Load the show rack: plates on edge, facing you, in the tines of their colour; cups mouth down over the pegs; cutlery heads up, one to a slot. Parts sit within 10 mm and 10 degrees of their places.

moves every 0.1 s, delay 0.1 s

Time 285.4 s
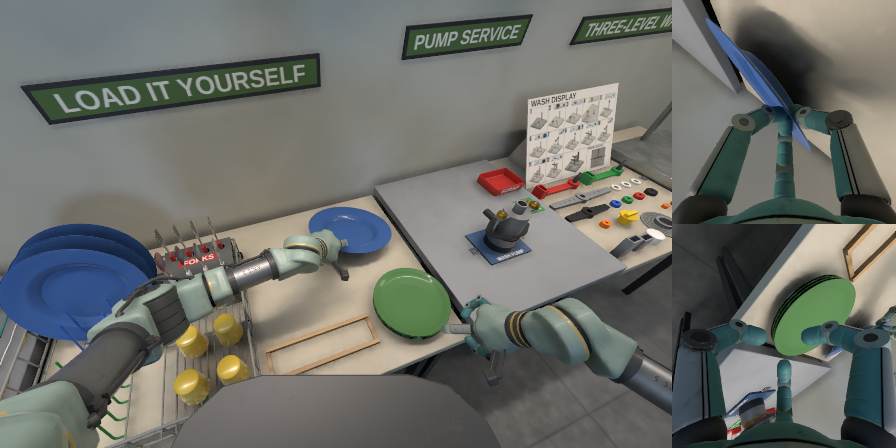C546 R570654322470586540449450570043t500471632i525515632m475515633e634599245 L501657386530567568472574438000t500513645i505499645m496499645e426609304 E500546

L502444504487500506500e506455531
L503442504487500506500t500475483
L502437504486500506500
L502434503485500506500
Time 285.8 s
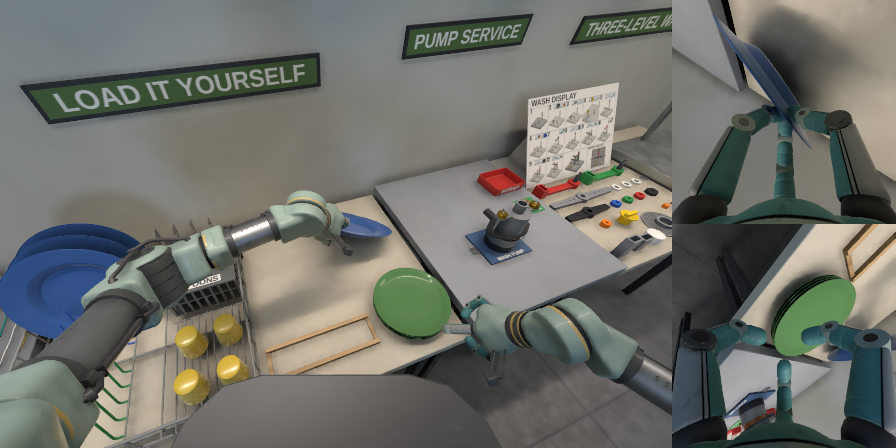C546 R570654322470587540449450570043t500471632i525515632m475515633e634599245 L501640388525578557468563429000t500512644i505499645m496499645e427596313 E500546

L502430503485500506500
L502429503485500507500
L502428503486500507500
L499429500487502506500
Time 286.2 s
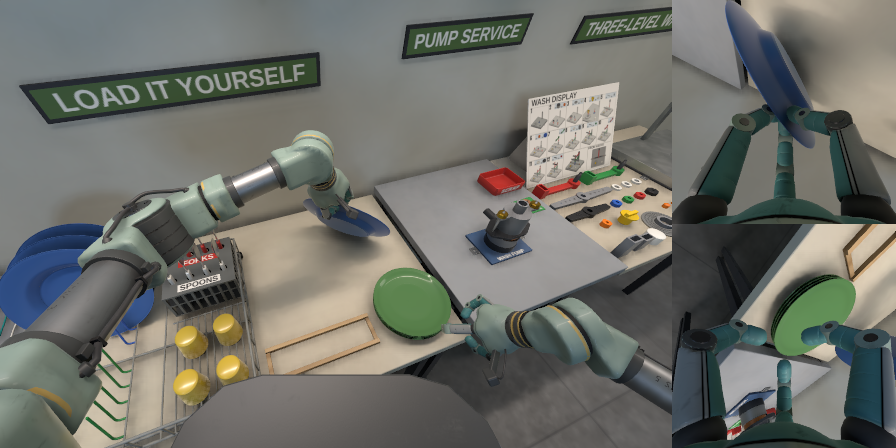C546 R570653321470586540450450570043t500471632i525515632m475515633e634599245 L502619389519588544464548420000t500511644i505499645m496500645e432578322 E500546

L483436489491509506500
L464445476494517506500t500479487i469516471m530516471
L446457464497525506500t500483490i473514476m527514476
L435465457497531506500m527514477
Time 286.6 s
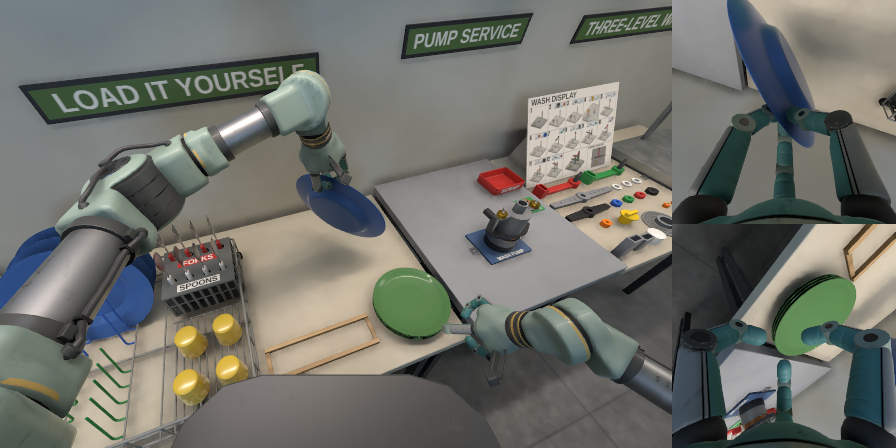C546 R570653321470586540450450570043t500471632i525515632m475515633e634599245 L496600385516593532452536420000t500511643i505499645m496499645e433562325 E500546

L430470453496535506500t500482489i472514475m527514476
L430473451495537506500t500481488i471514474m528514474
L431473451495539505500t500480488m529515474
L431473452494541505500t500482489i472514476m527514476
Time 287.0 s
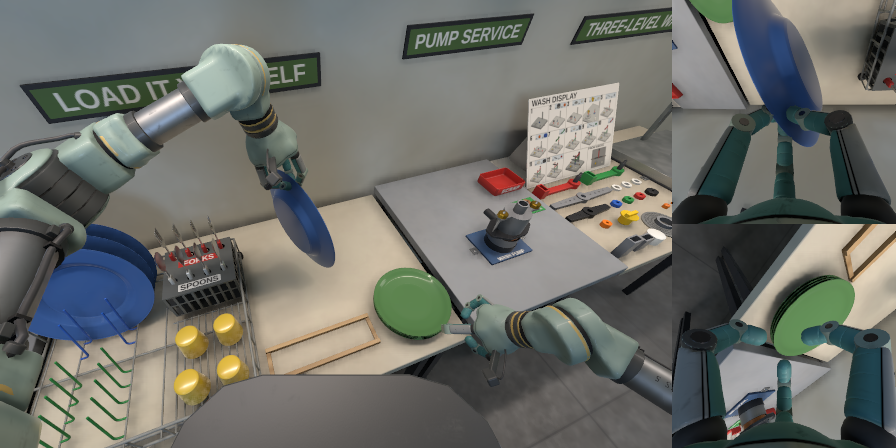C546 R570653321470586540449450570043t500471632i525515632m475515633e635599245 L478592373520595523427530439000t500511644i505499645m496499645e412557319 E500546

L431473453495543504500t500485491i475513479m525513479
L430473453496543504500t500484491i474513479
L429475453497544504500t500483490i473513478m526513478
L428475453499543505500i473514477m527514477e457492464
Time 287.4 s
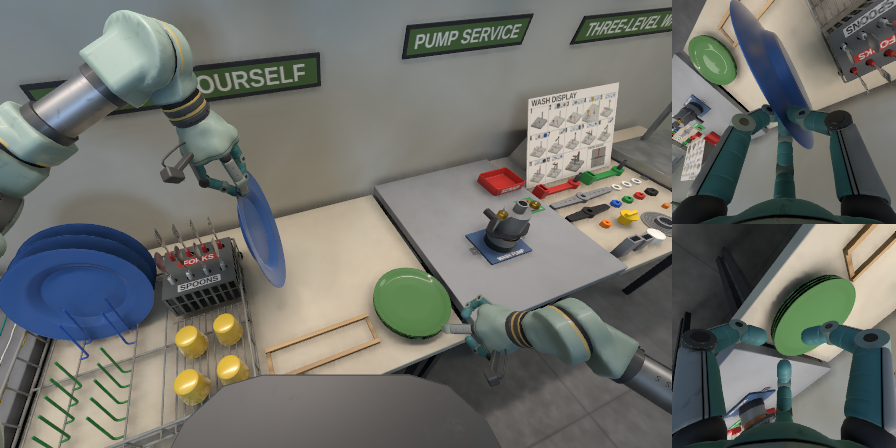C546 R570653322470586540449450570043t500471632i525515632m475515633e635599245 L453583355522597507404523483000t500511644i505499645m496499645e394553309 E500546

L427476455502543505500t500481489i472514476m528514476e458486459
L427477457504542506500t500481488i471514474m528514475e456479451
L426480459506541508500t500480487i470515473m529515473e456473444
L425481461508540509500t500479487i469515472m530515472e460473441
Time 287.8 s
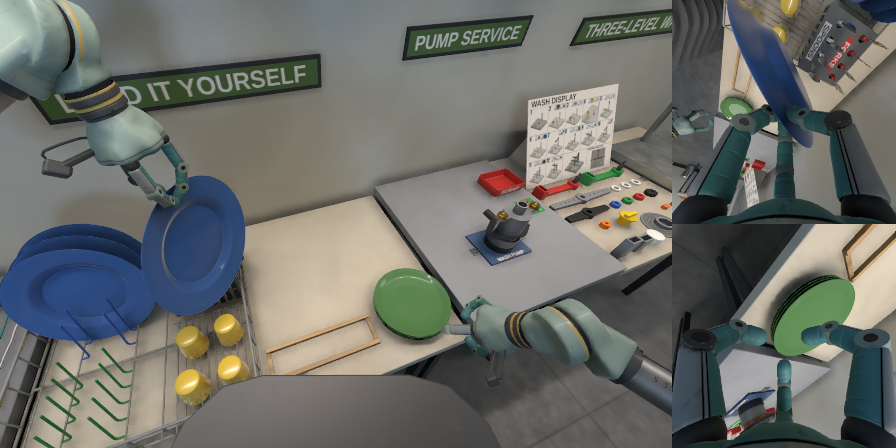C546 R570654322470587540449450570043t500471632i525515632m475515633e635599245 L430577341517598500406517529000t500511644i505499645m496499645e379548296 E500546

L423482464508538510500i469516471m530516471e465478441
L421485468508537511500t500478486i468516470m531516470e469487441
L419489472508536511500t500478485i467517469m532517469e474495444
L418492477507535511500t500477485i467517468m532517468e479502450
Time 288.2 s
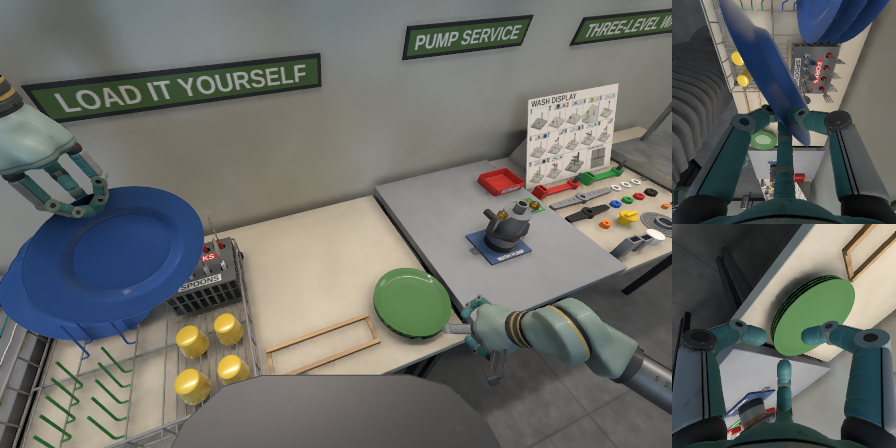C546 R571653322470586540449450570043t500471632i525515632m475515633e635599245 L408572332509600503422505563000t500511644i505499645m496499645e367541276 E500546

L418496483505533510500t500476484i466517467m533517467e484507459
L418500489504530510500e488512467
L422507495502524508500e492512477
L430512499501517506500
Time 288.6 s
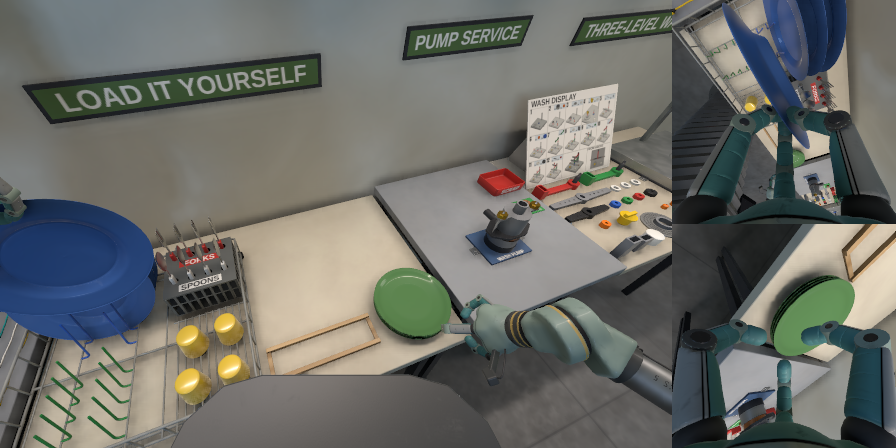C546 R571653322470587540449450570043t500471632i525515632m475515633e635599246 L378572326499600509454492588000t500511644i505499645m496499645e361543261 E500546

L452509500
L475504500
hold
hold
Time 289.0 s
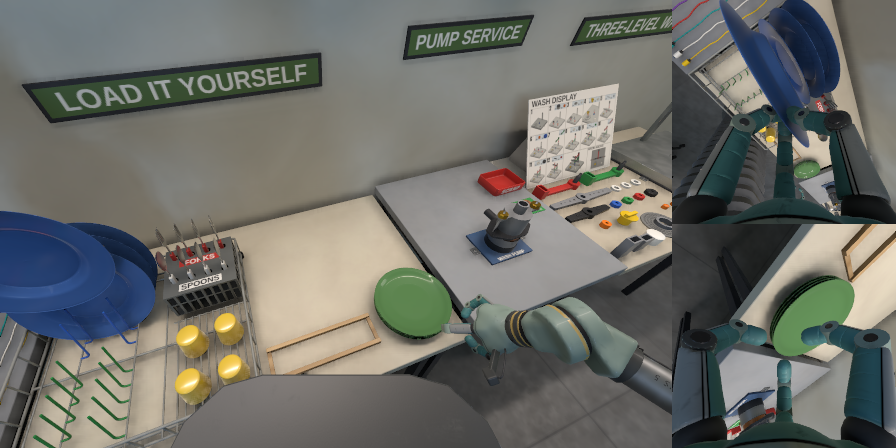C546 R571653322470587540449450570043t500471632i525515632m475515633e636599246 L363575326497600509464490593000t500511644i505499645m496499645e360546257 E500546

L502496499501500501500
hold
hold
hold
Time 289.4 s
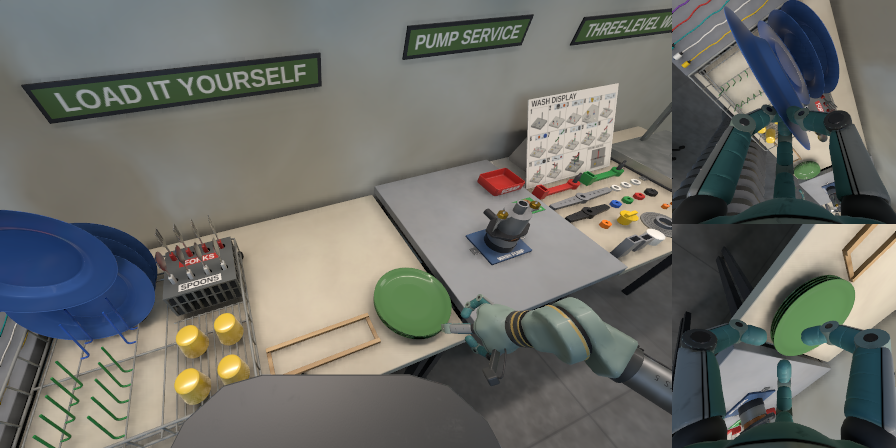C546 R571653322470587540449450570043t500471632i525515632m475515633e635599246 L362575326496599509465490593000t500511644i505499645m496499645e359546256 E500546

hold
hold
hold
L503496498
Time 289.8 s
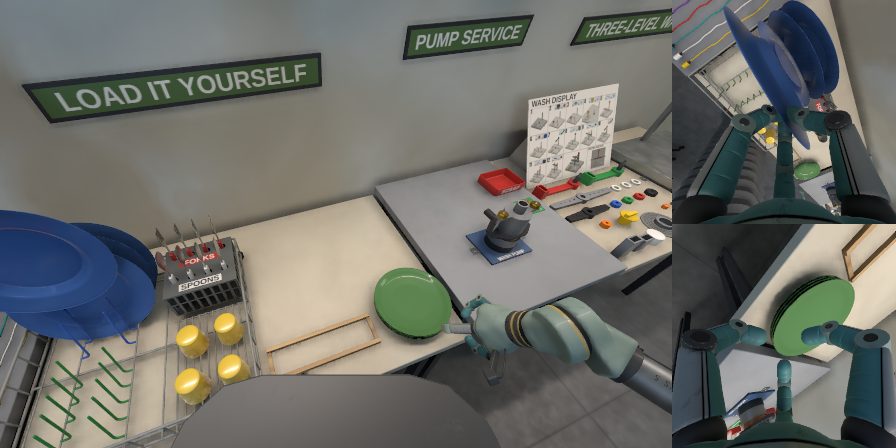C546 R571653322470587540449450570043t500471632i525515632m475515633e635599246 L362575326496599510464490593000t500511644i505499645m496499645e360546256 E500546

L504496498
L505495498
hold
L503496499
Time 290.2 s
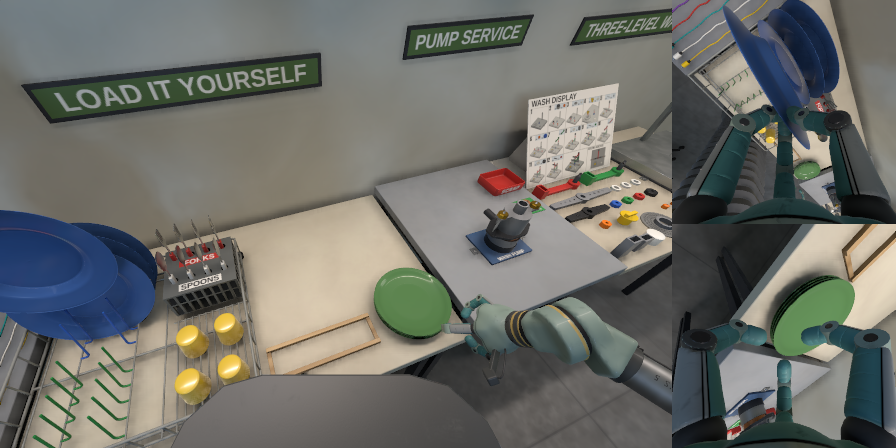C546 R571653322470587540449450570043t500471632i525515632m475515633e635599246 L363575326496599510464490593000t500511644i505499645m496499645e360546256 E500546

L502496499
hold
hold
L503504500
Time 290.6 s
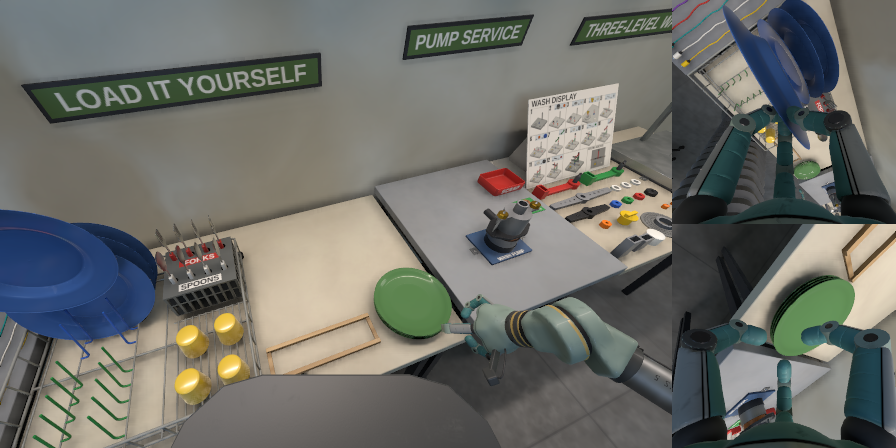C546 R571653322470587540449450570043t500471632i525515632m475515633e635599246 L363575326496599510464490593000t500511644i505499645m496499645e360546257 E500546

L505513501
L505524501499499500500
L503531501497499499500
L502535502495499498500
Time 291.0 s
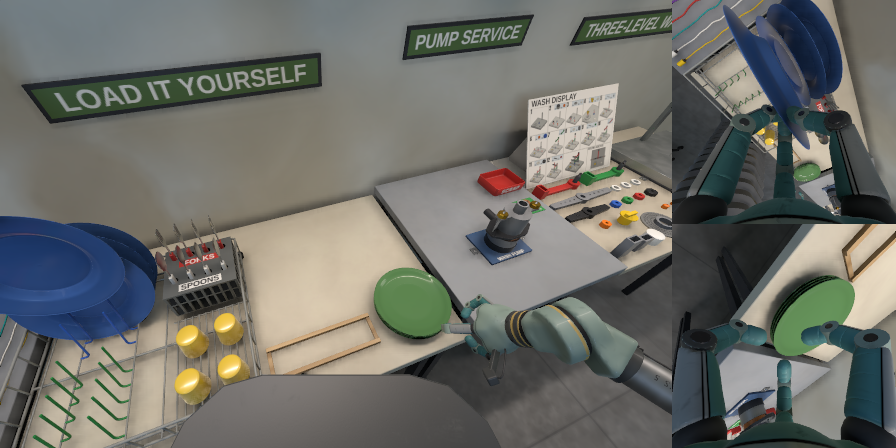C546 R571653322470587540449450570043t500471632i525515632m475515633e635599246 L364581327496600509464490593000t500511644i505499645m496499645e359547256 E500546

L501537502495500498500
L501538502495500498500
L500539502494500498500
L500538501494500498500
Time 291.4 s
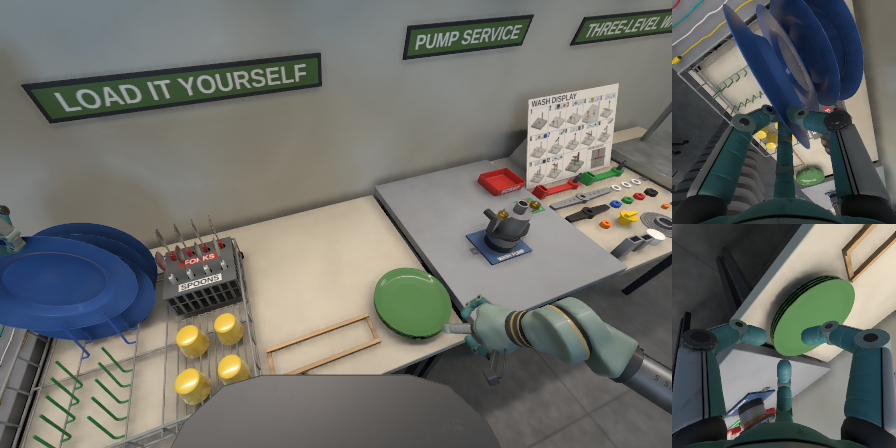C546 R571653322470587540449450570043t500471632i525515632m475515633e635599246 L364592328498600503464496593000t500511644i505499645m496499645e360550257 E500546

L500537501494500498500
L500532501
L501526501497500499500
L501521501498500499500
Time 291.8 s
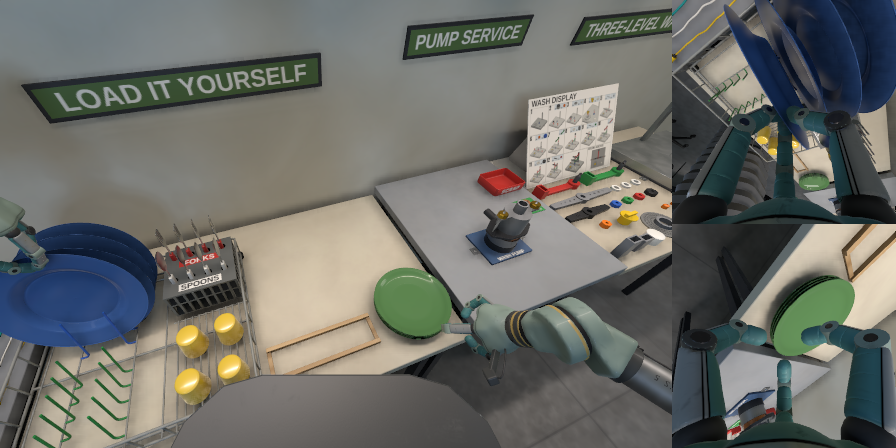C546 R571653322470587540449450570043t500471632i525515632m475515633e635599246 L364607328501600496464504593000t500511644i505499645m496499645e360553260 E500546

L501516500498500499500
L501510500
hold
hold
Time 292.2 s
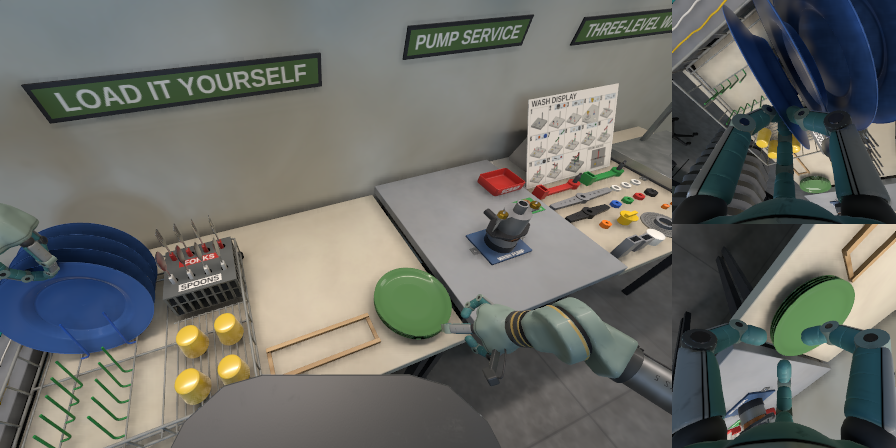C546 R571653322470587540449450570043t500471632i525515632m475515633e635599246 L364613329503600493464507593000t500511644i505499645m496499645e361555262 E500546

L501497499
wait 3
L501499499t500482489i473514477m527514477
Lt500494497i490505494m510505494
L501498499t500501500i501500500m499500500
Lt500502500i502499500m498499500
Lt500502499i502498499m498498499
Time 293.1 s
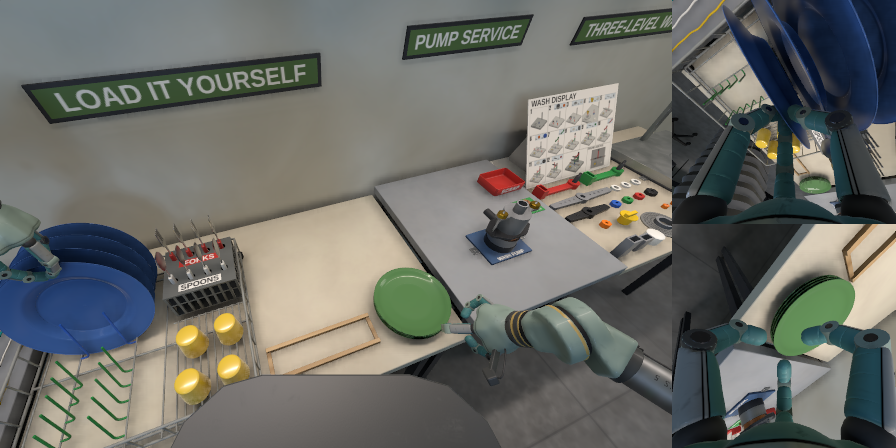C546 R570653322470587540449450570043t500471632i525515632m475515633e635599246 L364613329502600494464507593002t500514645i507498646m494499646e361555262 E500546

Lt500502499i502498499m497498499
Lt500510501i511493501m489492501
Lt500513502i510493501m489492501
Lt500508502i508494501
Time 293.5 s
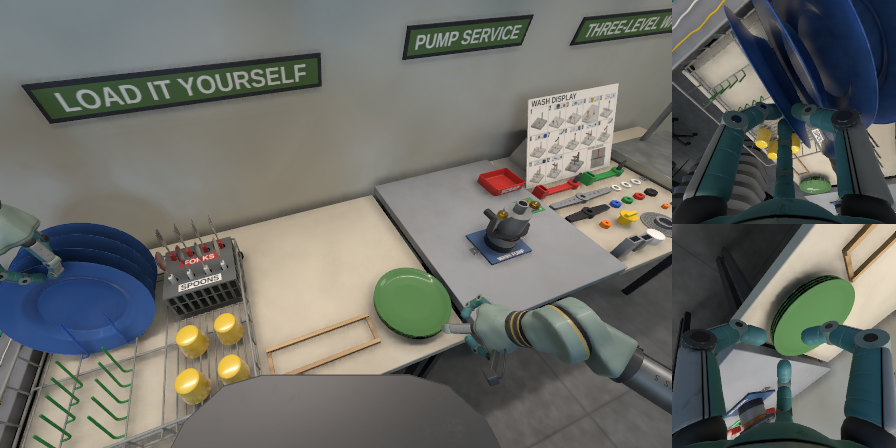C546 R571653322470587540449450570043t500471632i525515632m475515633e635599246 L364613329502600494464507593011t500518644i511496646m490496645e361555262 E500546

Lt500502501m496497501
Lt500497501
Lt500496500i501499500
L500496500
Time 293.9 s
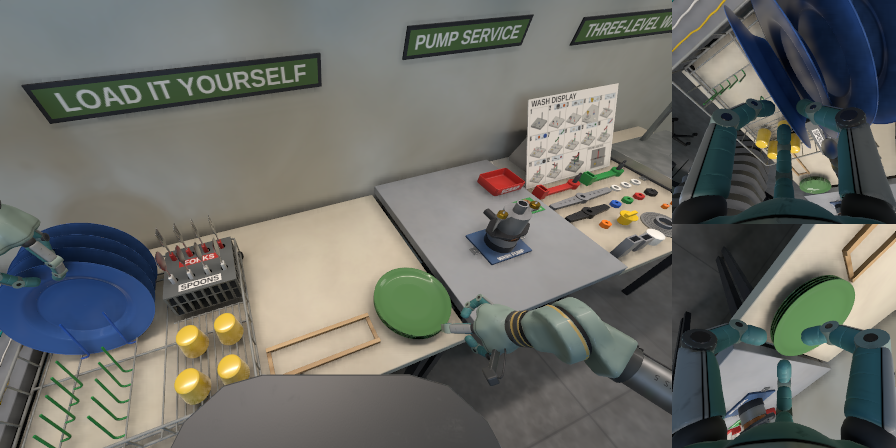C546 R571653322470587540449450570043t500471632i525515632m475515633e635599246 L364613329502600494464507593029t500525647i518490647m482490646e361555262 E500546

L500487501
L500476502
L503463502499499500500
L510458501499496499500
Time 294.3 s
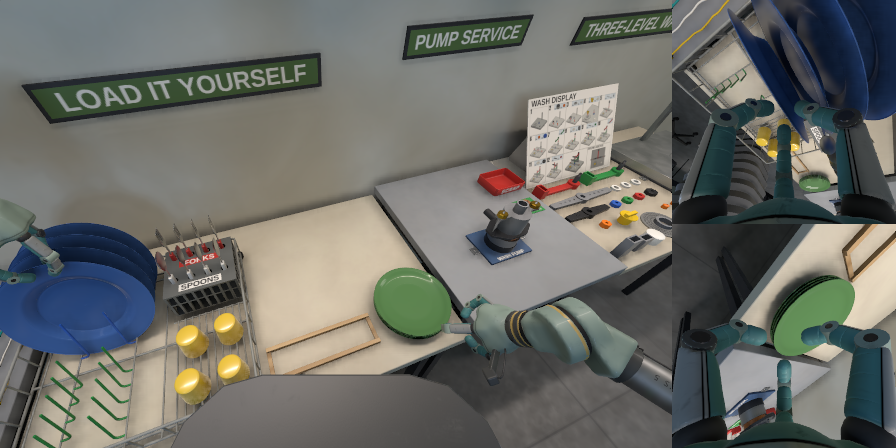C546 R571653322470587540449450570043t500471632i525515632m475515633e635599246 L364610329502600494464507593028t500522646i519490646m481489647e361555263 E500546

L532472500497489497500
R500500500 L555492498495481496500
R495507507e488518503 L573510496493474496500
R489515514e475535505 L581519495492470497500
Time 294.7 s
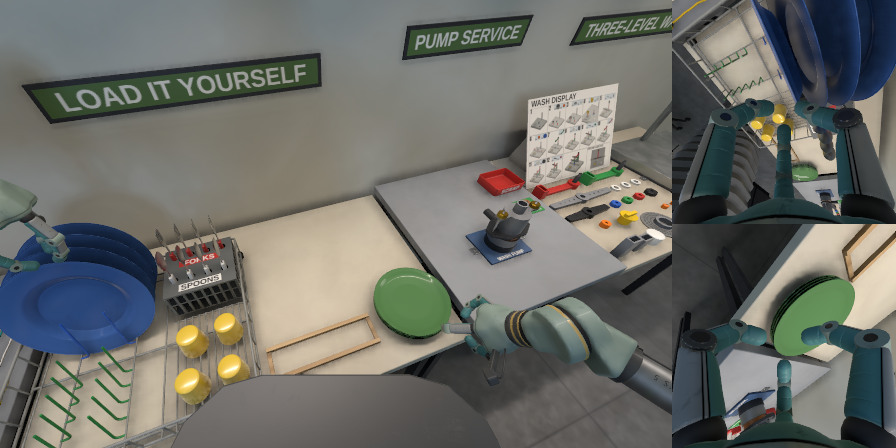C546 R570653322470587540449450570043t500471632i525515632m475515633e635599246 L374601330506599491452511587028t500522646i519489646m481489647e362552265 E500546

R485522520e467544508 L583522495492466499500
R484524521501501499500 L584524494491463500500e511501529
R487523516 L583524494491460502500
R492521510 L582524494492459503500
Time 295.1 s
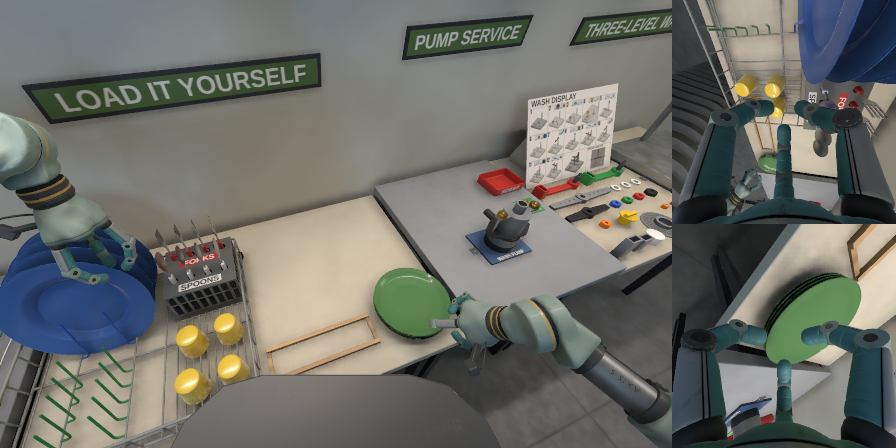C546 R566661328470586541450450570043t500471632i525515632m475515633e627610248 L401609329512598485424518562028t500522646i519489646m481489647e364553272 E500546

R496515505500500500500 L582524493494458504500
R498509503 L582525493496458503500
R497504503 L582525493499459501500
R496501505 L582525493501460498500
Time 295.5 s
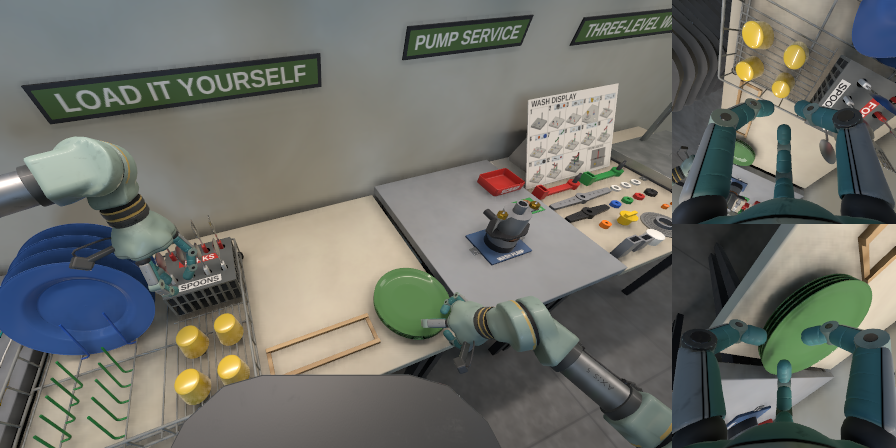C546 R564666330471587541450450570043t500471632i525515632m475515633e622615249 L424616328514598485405518526028t500522646i519489646m481489647e370554283 E500546

R495499506 L582526492504463494500
R495498506 L581526492507465491500
L580527492509468486500
R498497502 L580528493510471483500
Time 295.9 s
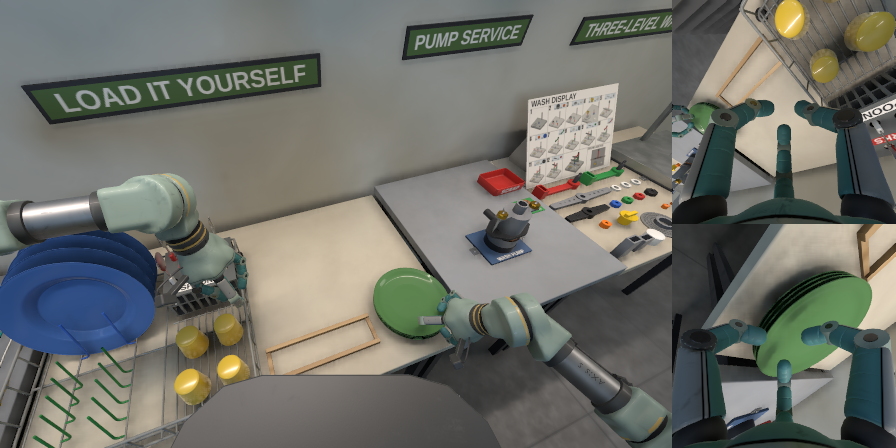C546 R562666332471587541450450570043t500471632i525515632m475515633e620616251 L454627326523597497404522481028t500522646i519489646m481489647e378559294 E500546

R498493502 L580528493511473479500
R497489503 L580529493511475476500
R497483504 L580530494510476475500
R496479504t500502500 L579531495509477475500
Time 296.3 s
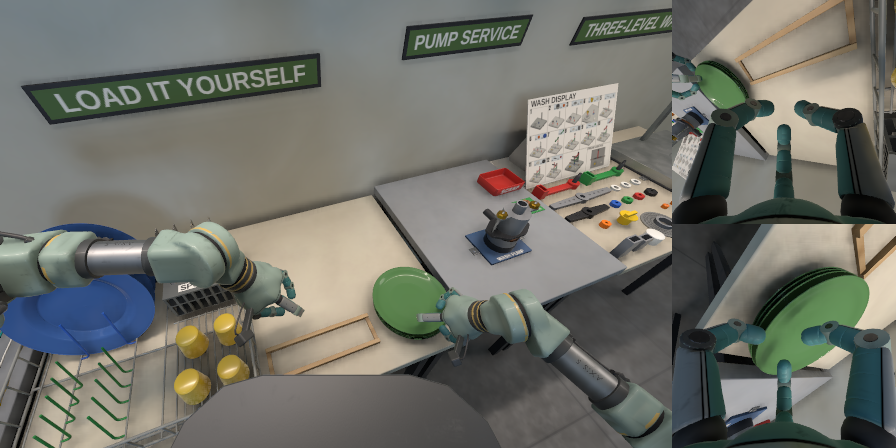C546 R562664333471587541450450570044t500469633i525515632m475515633e620616252 L480636325541589518421545458028t500522646i519489646m481489647e386573300 E500546

R496475504 L579532496508477476500
R496476504 L578534497506477477500
R497482503t500503499 L577535498503477480500
L575537501501478484500
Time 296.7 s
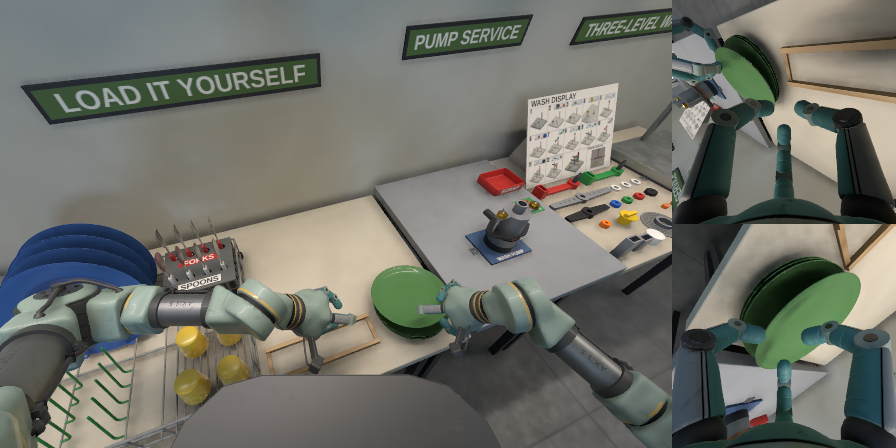C546 R561657335471586541450450570044t500469634i525515632m475515633e621615255 L507647324556574536447566446028t500522646i519489646m481489647e401600299 E500546

Rt500503498 L567536507500482489500e569557479
Rt500503498 L557533512500487493500e561538487
L537523511
L518513507
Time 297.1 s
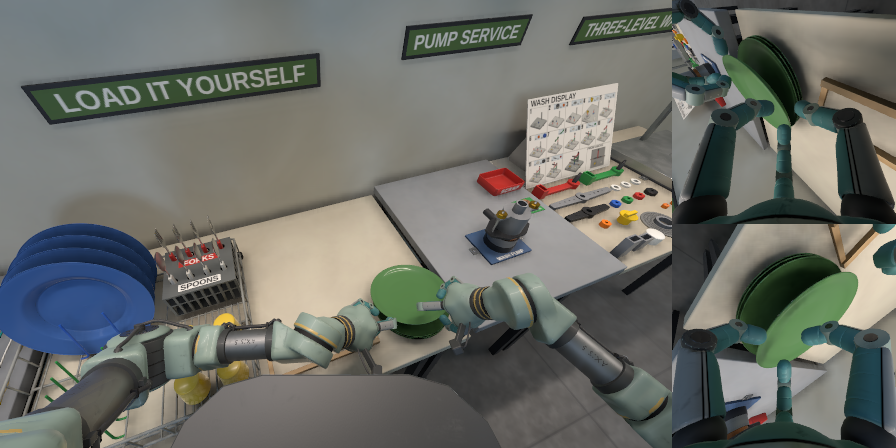C546 R560656335471587541450450570043t500470633i525515632m475515633e621614257 L526656326558568546466571438028t500522646i519489646m481489647e423620292 E500546

L505505503
hold
hold
R499498499
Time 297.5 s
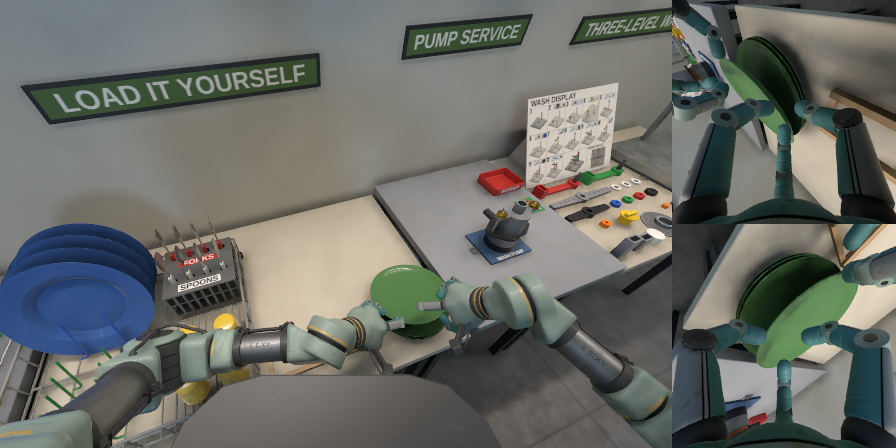C546 R560656335471587541450450570043t500471633i525515632m475515633e621614257 L531660328557567548469571437028t500522646i519489646m481489647e428623291 E500546

hold
hold
L497499500
L496500500
hold
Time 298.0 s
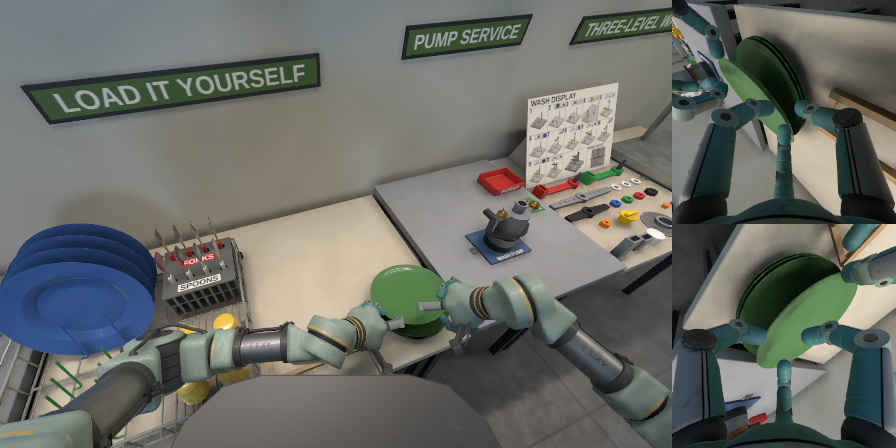C546 R560656335471586541450450570043t500471633i525515632m475515633e621614257 L531660329557567548469571437028t500522646i519489646m481489647e428623291 E500546

hold
L498499499
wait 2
L504498506499500502500
L510498514499500504500
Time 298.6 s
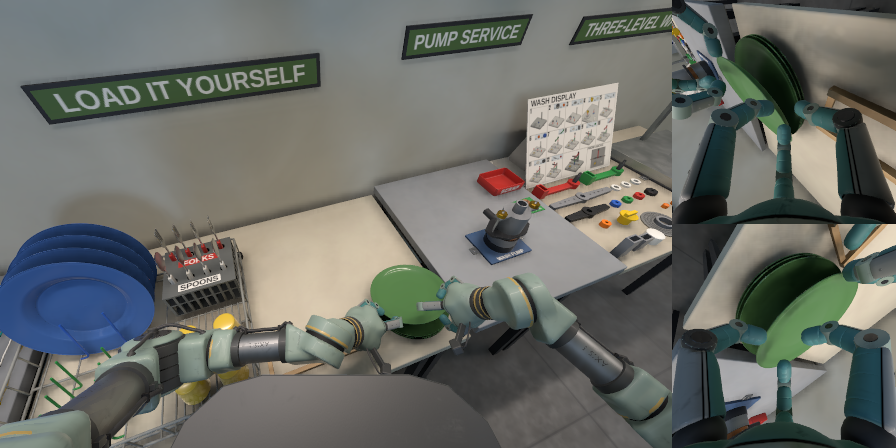C546 R560656335471586541450450570043t500471633i525515632m475515633e621614257 L530660329557567548469571438028t500522646i519489646m481489647e427622291 E500546

L514499518
L515502517
L514505515
L513506513
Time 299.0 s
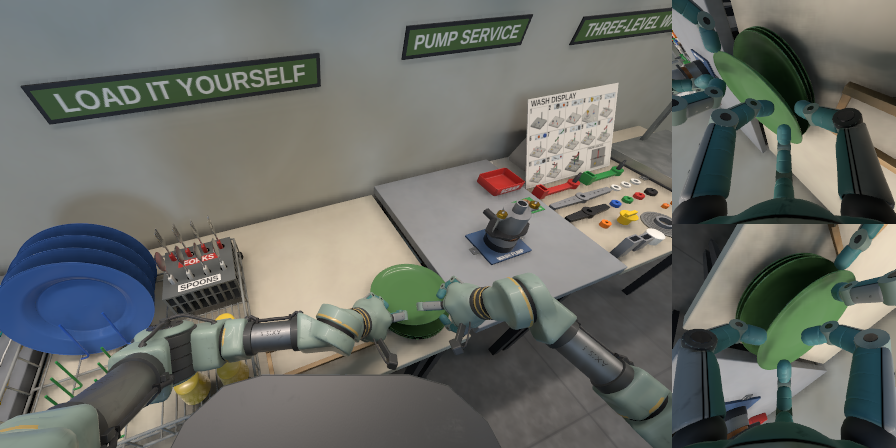C546 R560656335471587541450450570043t500471633i525515632m475515633e621614257 L534661334555569547466570437028t500522646i519489646m481489647e432621295 E500546

L509504510
hold
hold
hold
